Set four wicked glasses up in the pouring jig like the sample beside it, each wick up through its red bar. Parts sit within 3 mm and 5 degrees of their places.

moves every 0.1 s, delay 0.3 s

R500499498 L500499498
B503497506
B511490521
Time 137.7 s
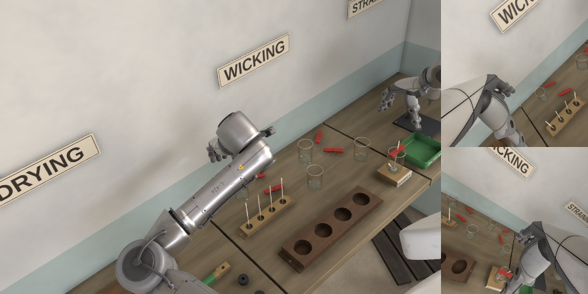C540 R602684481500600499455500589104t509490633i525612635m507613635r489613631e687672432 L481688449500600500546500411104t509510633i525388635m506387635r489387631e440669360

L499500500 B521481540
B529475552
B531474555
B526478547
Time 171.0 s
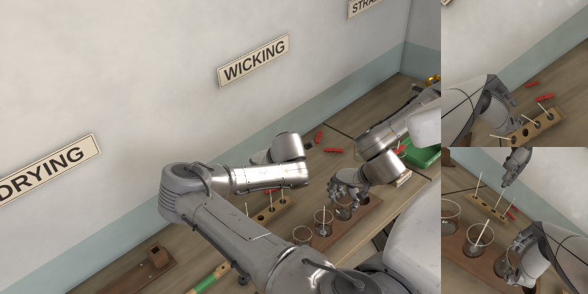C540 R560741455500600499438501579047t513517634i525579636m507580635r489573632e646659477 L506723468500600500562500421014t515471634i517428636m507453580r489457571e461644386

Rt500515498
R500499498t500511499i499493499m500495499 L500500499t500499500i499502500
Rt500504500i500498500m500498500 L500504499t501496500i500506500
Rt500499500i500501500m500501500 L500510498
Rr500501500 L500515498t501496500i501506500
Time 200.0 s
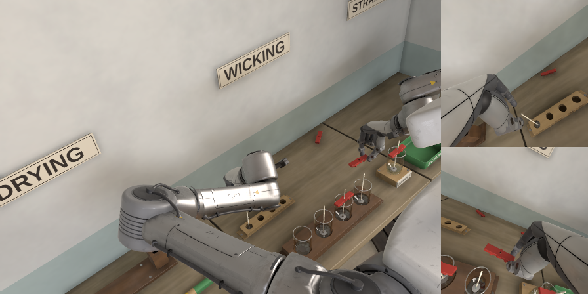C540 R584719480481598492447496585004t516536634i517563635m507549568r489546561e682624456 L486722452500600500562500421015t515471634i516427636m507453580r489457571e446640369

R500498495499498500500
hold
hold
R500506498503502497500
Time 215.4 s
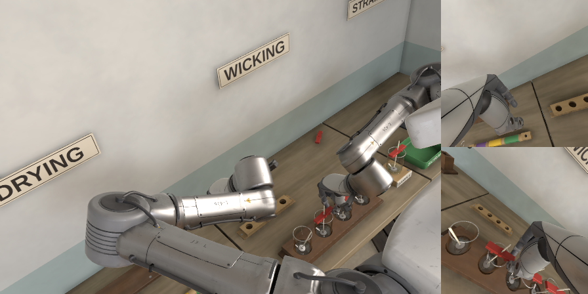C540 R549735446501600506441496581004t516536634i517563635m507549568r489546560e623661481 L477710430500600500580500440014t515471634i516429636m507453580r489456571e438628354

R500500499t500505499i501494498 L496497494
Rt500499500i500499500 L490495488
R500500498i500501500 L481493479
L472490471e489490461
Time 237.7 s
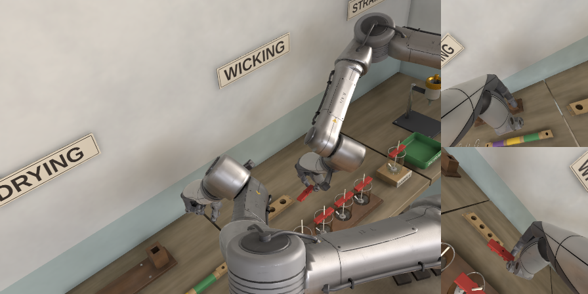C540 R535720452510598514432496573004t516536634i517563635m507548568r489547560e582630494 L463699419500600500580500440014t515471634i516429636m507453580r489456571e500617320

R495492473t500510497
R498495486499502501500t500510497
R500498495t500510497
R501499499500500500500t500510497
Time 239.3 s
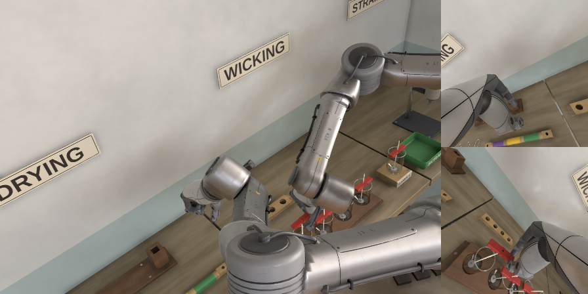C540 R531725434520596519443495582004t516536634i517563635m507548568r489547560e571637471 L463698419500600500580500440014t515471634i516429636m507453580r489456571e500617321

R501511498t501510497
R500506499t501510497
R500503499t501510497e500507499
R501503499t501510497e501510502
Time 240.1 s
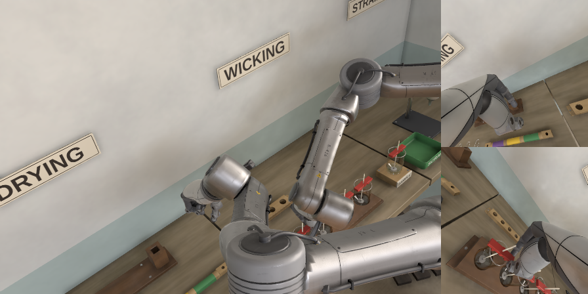C540 R531735432520596519443496582004t516536634i517563635m507548568r489547560e571646469 L463698419500600500580500440014t515471634i516429636m507453580r489456571e500617321

R501499500t501510497
Rt500505499i500495499
R501500500t500499500i500499500
Ri500500499
Ri500501500
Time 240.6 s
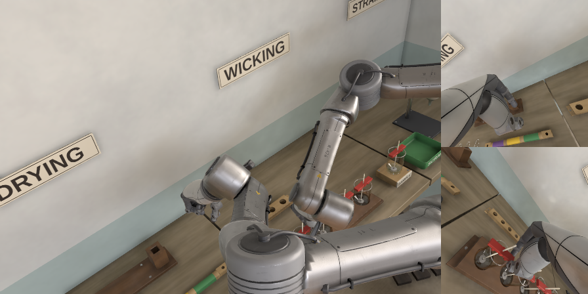C540 R531735432520596519443496582004t516536634i517563635m507548568r489547560e571646469 L463699419500600500580500440014t515471634i516429636m507453580r489456571e500617321

Rt500500499i500501500
Rt500499500i500501500
Rt499495500i500505500m500500501
R501498500t499492500i500509500m500500502r500498505
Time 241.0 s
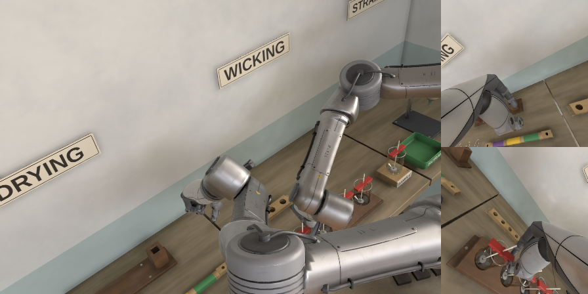C540 R531735432520596519443496582007t516534634i517565635m507548568r489547560e571646469 L463699419500600500580500440014t515471634i516429636m507453580r489456571e500617321

R501494500t498490500i499512500m500499508
R502487500t498489500i499512500m500500506r500499506
R502475500t498489500i499511500m500500507r500499506
R502461501t498489500i500511500m499499505r500499505
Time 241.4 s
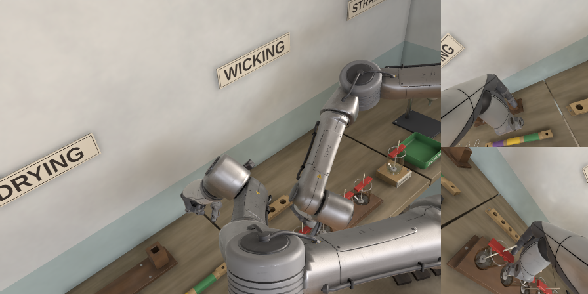C540 R531735432520596519443496582016t515528634i517572635m507548569r489545563e571646469 L463699419500600500580500440014t515471634i516429636m507453580r489456571e500617321

R506455509499499501500t498489500i500511500m499499504r500499503
R515458524498497502500m500500502
R522467538496495503500i500504500
R527475546495493504500m500500501r500500501e532479561
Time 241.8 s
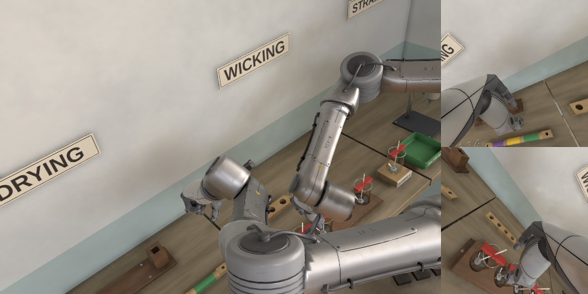C540 R531723432519596519442495582037t513514634i516588635m507547578r489544570e572636473 L463699419500600500580500440014t515471634i516429636m507453580r489456571e500617321

R528481549494493505500e539482562
R529484550494493504500e545482559
R529484550494493504500e553484559
R529485549494493504500
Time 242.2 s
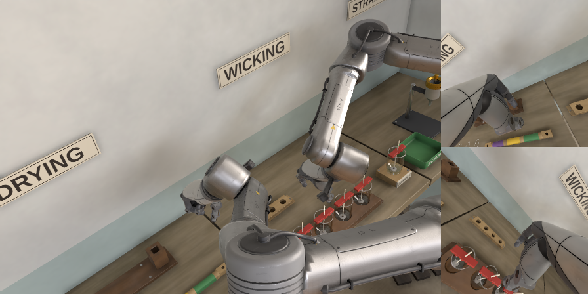C540 R540710447512598514436497577046t512508634i516593635m507547580r489544571e585625496 L463699419500600500580500440014t515471634i516429636m507453580r489456571e500617321

R528486548494493504500
R527486547495493503500
R523488539496494503500
R516492528497496502500
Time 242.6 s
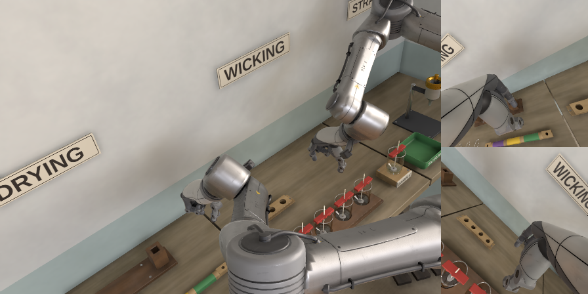C540 R551704467504600506428499570046t512508634i516593635m506547580r489544572e610619519 L463698419500600500580500440014t515471634i516429636m507453580r489456571e500617320

R509495515498498501500
hold
hold
hold
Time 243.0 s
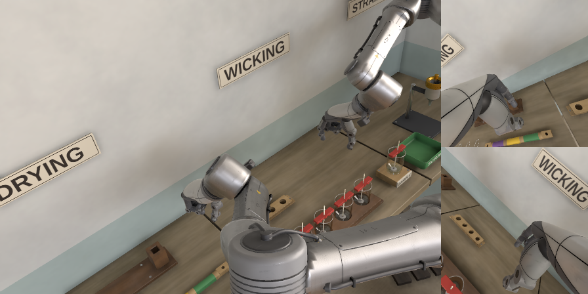C540 R560700482500600501423499564046t512508634i516593635m506547580r489544572e630616529 L463698419500600500580500440014t515471634i516429636m507453580r489456571e500617320

hold
hold
hold
hold
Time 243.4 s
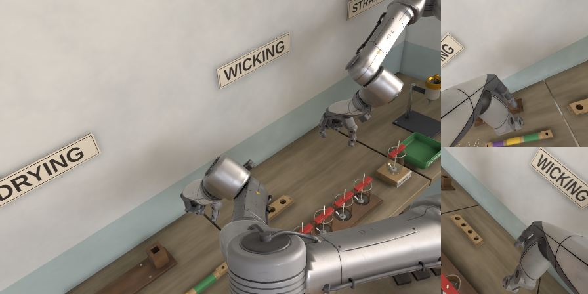C540 R560700482500600500423500564046t512508634i516593635m506547580r489544572e630616529 L463699419500600500580500440014t515471634i516429636m507453580r489456571e500617320

hold
hold
hold
hold
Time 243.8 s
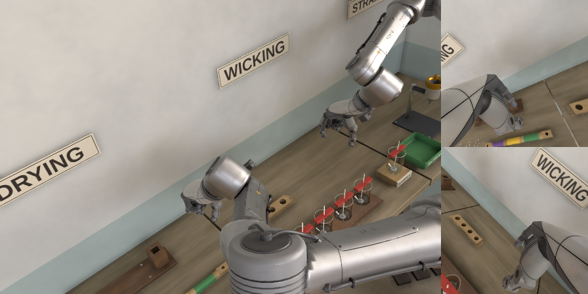C540 R560700482500600500423500564046t512508634i516593635m506547580r489544572e630616529 L463698419500600500580500440014t515471634i516429636m507453580r489456571e500617320

hold
hold
hold
hold
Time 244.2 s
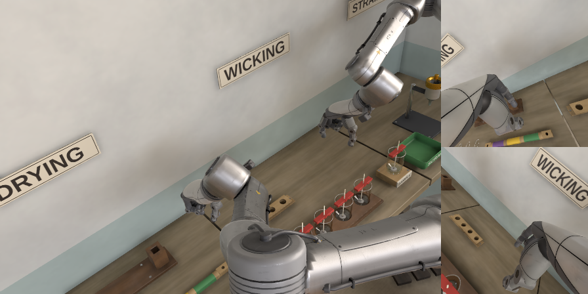C540 R560700482500600500423500564046t512508634i516593635m506547580r489544572e630616529 L463699419500600500580500440014t515471634i516429636m507453580r489456571e500617320

hold
hold
hold
hold
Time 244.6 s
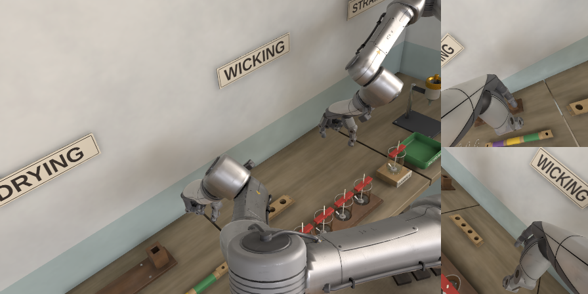C540 R560700482500600500423500564046t512508634i516593635m506547580r489544572e630616529 L463698419500600500580500440014t515471634i516429636m507453580r489456571e500617320

done
